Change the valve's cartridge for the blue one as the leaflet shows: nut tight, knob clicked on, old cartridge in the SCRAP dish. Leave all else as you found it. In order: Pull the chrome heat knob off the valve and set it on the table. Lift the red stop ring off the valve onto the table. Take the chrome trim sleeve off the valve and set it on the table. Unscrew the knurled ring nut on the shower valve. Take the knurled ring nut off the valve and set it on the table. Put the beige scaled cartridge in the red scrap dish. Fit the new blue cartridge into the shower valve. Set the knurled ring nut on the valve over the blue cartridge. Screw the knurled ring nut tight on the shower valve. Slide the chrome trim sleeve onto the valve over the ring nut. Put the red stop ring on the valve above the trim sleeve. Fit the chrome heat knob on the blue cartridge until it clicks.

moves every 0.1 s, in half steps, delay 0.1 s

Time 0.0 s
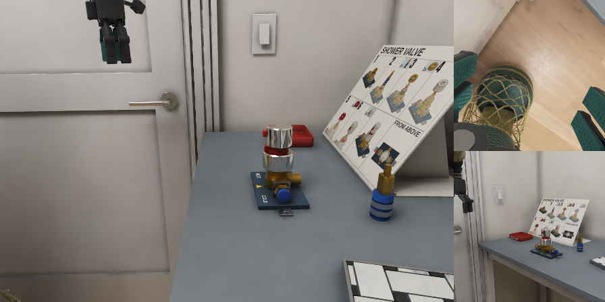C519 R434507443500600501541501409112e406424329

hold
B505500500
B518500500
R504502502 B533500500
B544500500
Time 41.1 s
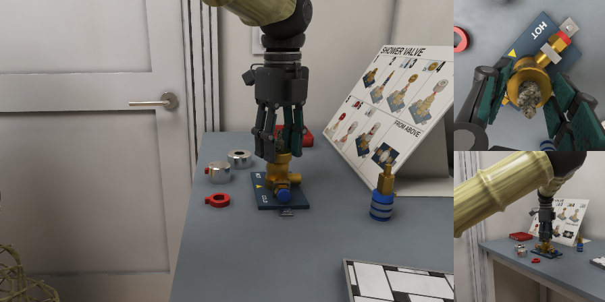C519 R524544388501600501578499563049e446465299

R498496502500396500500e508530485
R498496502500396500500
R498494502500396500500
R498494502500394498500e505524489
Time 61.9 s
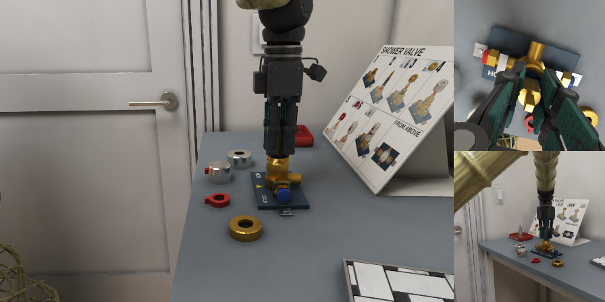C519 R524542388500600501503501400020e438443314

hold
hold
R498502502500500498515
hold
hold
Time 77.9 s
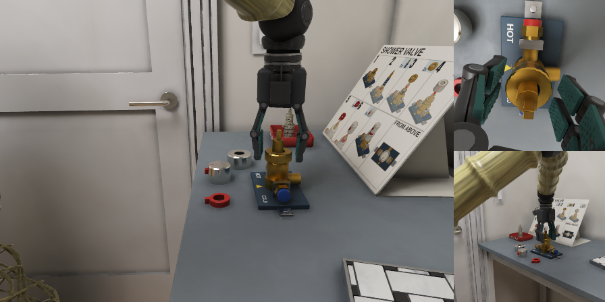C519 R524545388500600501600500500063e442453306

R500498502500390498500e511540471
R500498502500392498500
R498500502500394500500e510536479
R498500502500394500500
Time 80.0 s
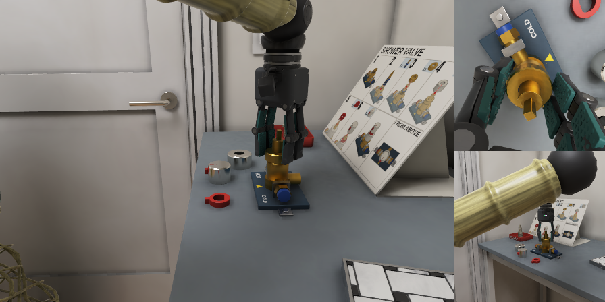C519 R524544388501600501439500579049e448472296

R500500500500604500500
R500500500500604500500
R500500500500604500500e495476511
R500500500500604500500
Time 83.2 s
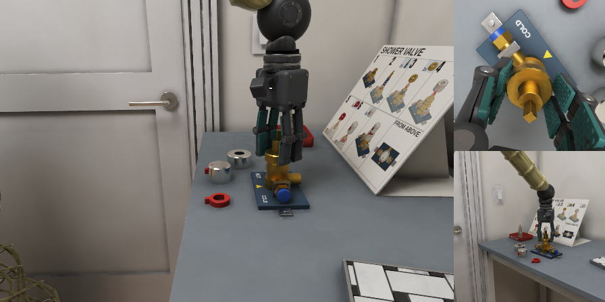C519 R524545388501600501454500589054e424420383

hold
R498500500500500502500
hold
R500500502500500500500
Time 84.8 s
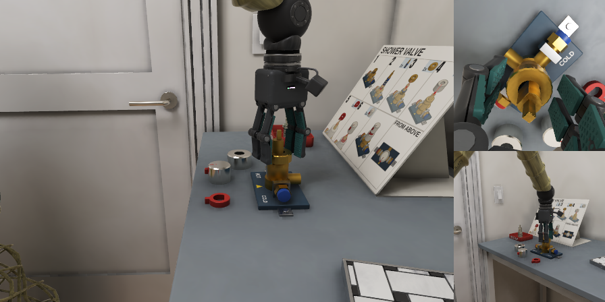C519 R524545388501600500421501439062e431426342

R500500498500392500500e521540418
R500502500500390500500
R500500502500390500500
R498500502500392500500e520548434
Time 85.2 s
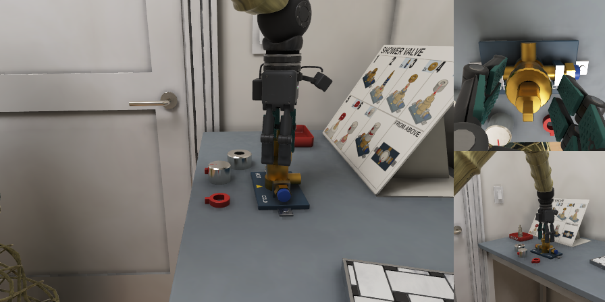C519 R524545388501600500491501400062e435434326

R498498502500392500500
R500500500500390500500e519550442
R500500500500390500500
R500500502500390500500e517548454
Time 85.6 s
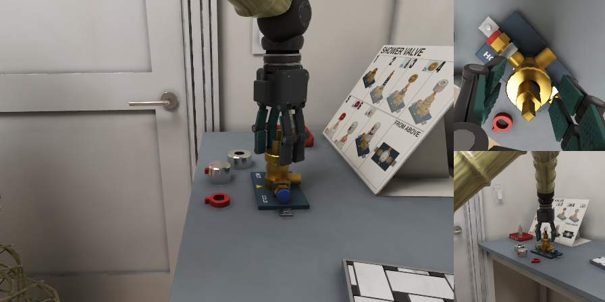C519 R524545388501600501568500426062e439445313

R498500502500392500500
R500500500500392500500e516546464
R500500502500390500500
R498500500500390500500e513542471
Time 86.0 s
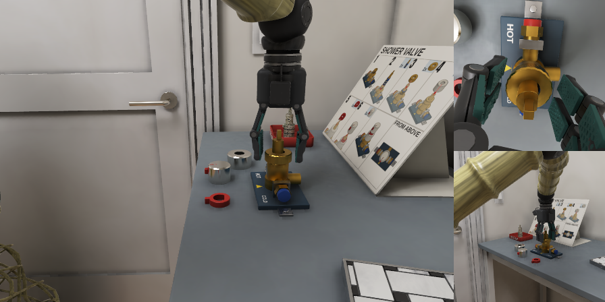C519 R524545388501600501600499500062e443454305

R498500502500392500500
R498500502500396498500e511536477
R500500500500396498500
R500500500500396500500e510534481
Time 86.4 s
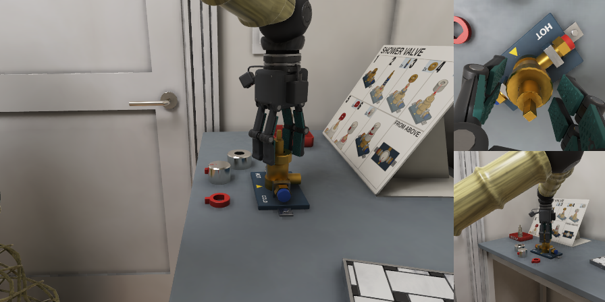C519 R524545388501600501570499572062e445462300

R500498502498396500500
R500500502498396500500
R498498502500396500500e508530485
R498500500500396500500
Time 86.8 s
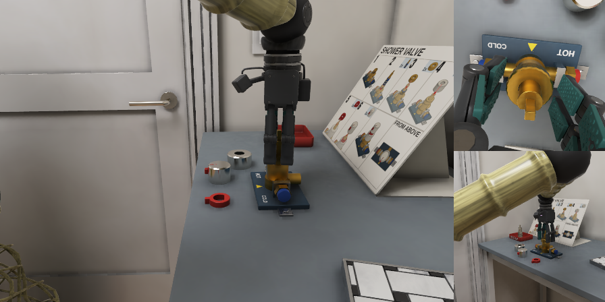C519 R524545388501600501498499600062e447468297

R498500500500396500500
R500500502500396500500e507526489
R500498502500420500500
R500500500500462500500
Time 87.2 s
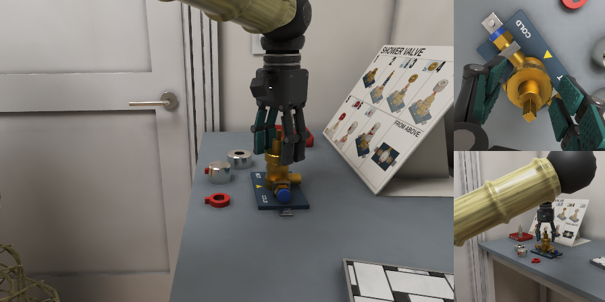C519 R524545388501600501433500574062e448473295

hold
hold
R498498502500500500477
hold
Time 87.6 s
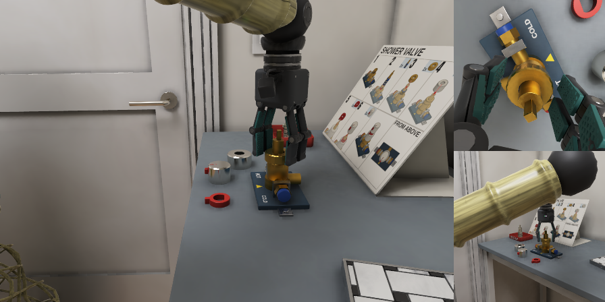C519 R524545388501600501429500571060e448474295

hold
hold
hold
hold
R500500500500544500500
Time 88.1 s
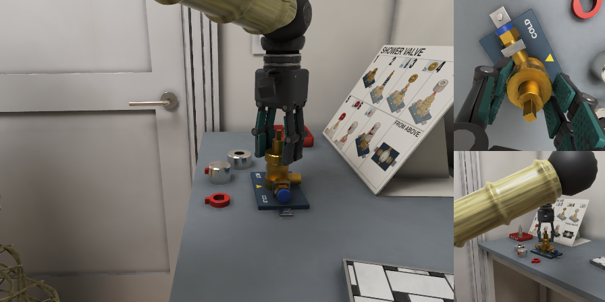C519 R524545388501600501429500571049e448474295

R500500500500588500500e495484506
R500500500500604500500
R500500500500604500500
R500500500500604500500e493476511
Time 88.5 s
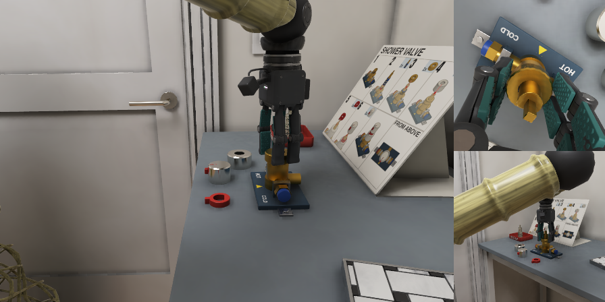C519 R524545388501600501493499600049e447469297

R500500500500606500500
R500500500500606500500
R500500500500604500500e492474513
R500500500500604500500
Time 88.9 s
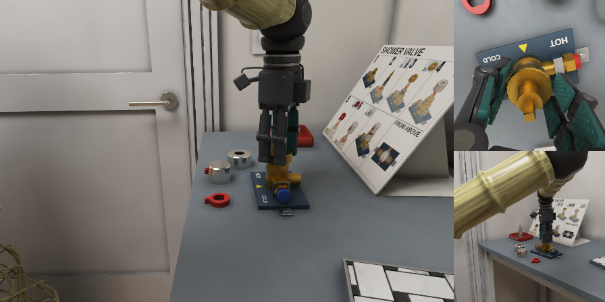C519 R524545388501600501566499575049e445463300

R500500500500606500500
R500500500500606500500e488466519
R500500500500608500500
R500500500500610500500e487462527
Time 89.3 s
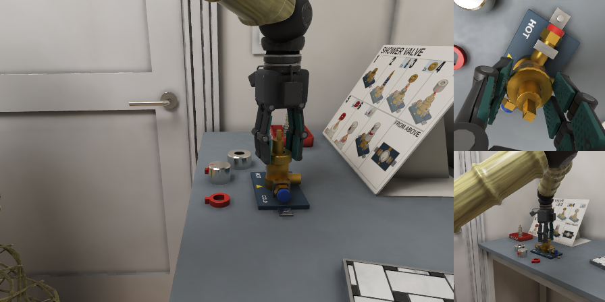C519 R524545388501600501600499505049e443456305

R500500500500610500500
R500500500498608500500e486456535
R500500500498608502500
R500500500500610502500
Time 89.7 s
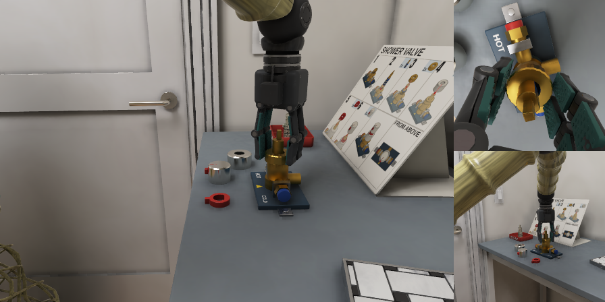C519 R524545388501600501571500430049e440446312

R500500500500610500500e482452548
R500498500500610500500
R500498500500610502500e481454558
R500498500498610502500e483456562
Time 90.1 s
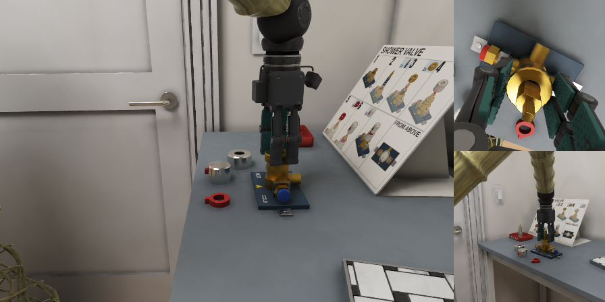C519 R524545388501600501496502400049e436436323

R500498500498610500500
R500498500498610500500e479456576
R500498500498610500500
R498498500498610500500e480462586
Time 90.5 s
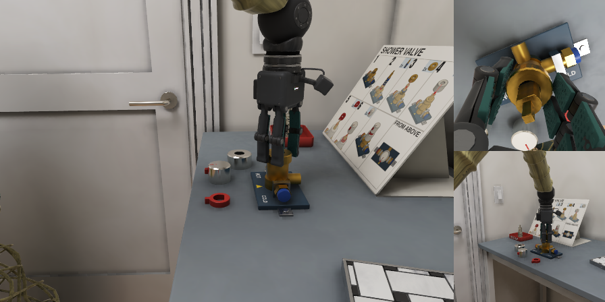C519 R524545388501600502423502436049e432427338

R498498500498610502500
R498498500498608502500
R498498500498608502500e483478595
R498498500498610502500
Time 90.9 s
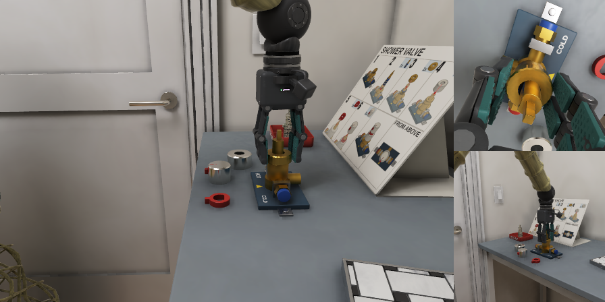C519 R524545388501600502401501512049e428421357

R498498500498610502500e485490597
R498498500498610502500
R498498500498610502500e489500597
R500498500500586502500
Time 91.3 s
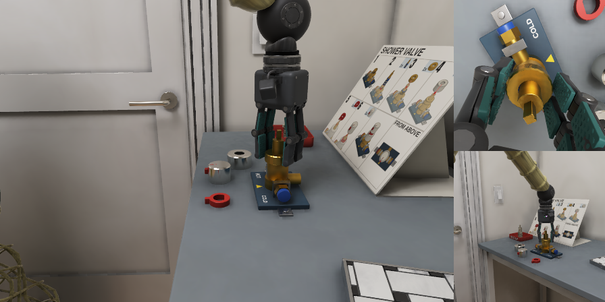C519 R524545388501600501442500581049e425419377

R500498500500544500500
hold
hold
R500500500498506500515
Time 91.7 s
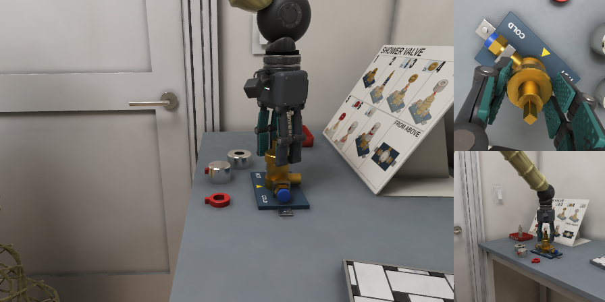C519 R524545388501600501456499590049e424420381

hold
hold
hold
R498496500
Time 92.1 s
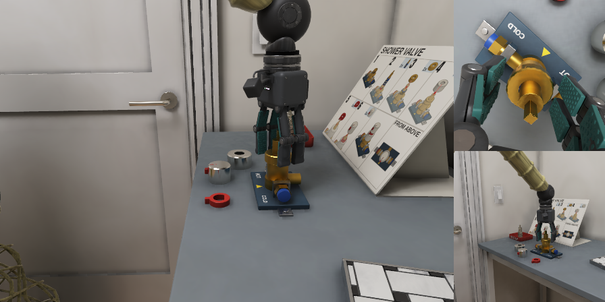C519 R524545388501600501458500591064e424420382

R498478500e488496517
R500456502e478492538
R500432504e468490553
R495420507500494500511e462484536
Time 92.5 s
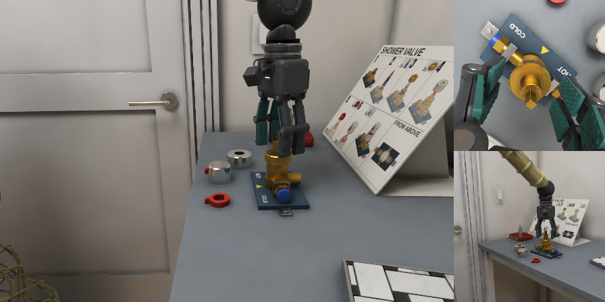C519 R524537388501600501458500591064e419418389

R484430530500466500500
R471452557500438502500
R461476580500428502500
R455494592500430500500
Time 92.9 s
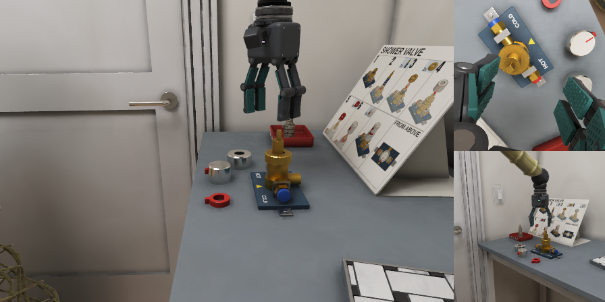C519 R518525399501600501427500569075e411413388

R453510593500426500500e483488486
R456522590500420500500e499494478
R463548574500416500500e521504470
R474574555500414500500e542516465
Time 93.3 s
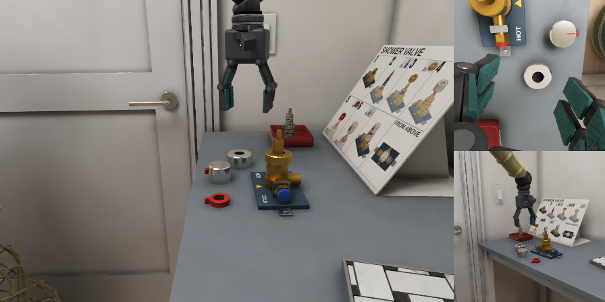C519 R509531418501600500401501516075e411412385

R484592532502420502500
R493594511502430502500
R498578502502446500500
R498554502502464500500
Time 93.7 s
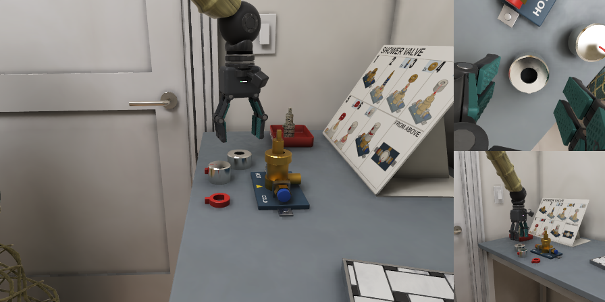C519 R507550422501600500407501464075e423418378

R498526500500484500500
hold
R500498500500500498500
hold
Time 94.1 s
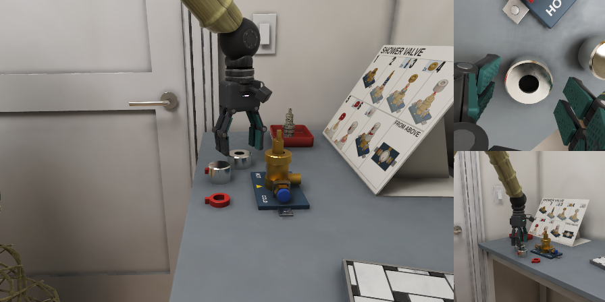C519 R507553422501600500410501457075e425420377

hold
R500524500
R500544502e524518503
R500538502e522516500
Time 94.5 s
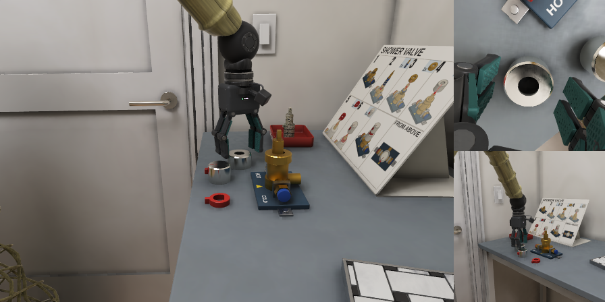C519 R507558423501600500410501457075e427421378

R500520500e512508501
R498506500e504504502
Re500502502
hold
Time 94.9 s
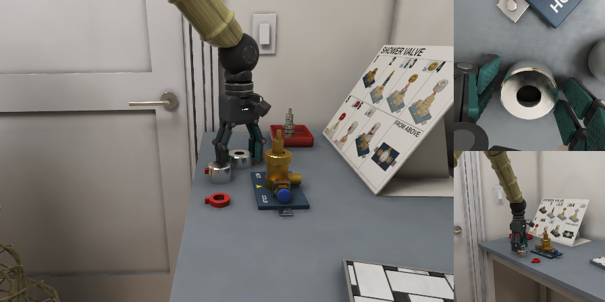C519 R507561423501600501410501457075e429423378

R500498500500500500471
hold
hold
hold
